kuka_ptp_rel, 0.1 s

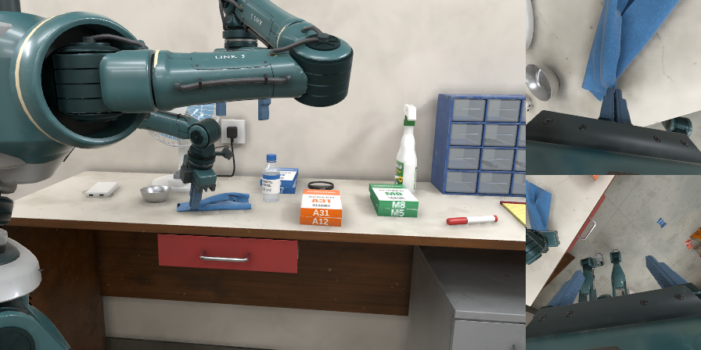R joints 92 43 -63 114 -76 115 -105, 380 -172 395, 0 0 -100, 0 -100 0, 110. L joints 76 17 -95 89 65 -99 58, 465 96 135, 10 36 -93, -25 -90 -37, 2. Torso joints 375. Base. Camera -247 -827 469, 71 67 -22, 69 -72 1

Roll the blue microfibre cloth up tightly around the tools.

L: PTP_REL {A1 -0.02, A2 0.02, A3 -0.03, A4 0.05, A5 -0.05, A6 0.01, A7 0.06}
L: GRIP(25.8)
